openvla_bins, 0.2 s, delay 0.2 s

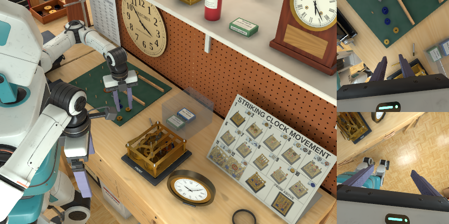R -212 155 969, 1 71 70, 10 70 -71, 128. L -186 -23 1550, 2 71 70, 95 -22 20, 41. Base. Camera 1199, -1 -71 -70

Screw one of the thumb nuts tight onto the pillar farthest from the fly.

128 128 128 128 128 128 255 122 140 151 128 108 108 81 128 128 128
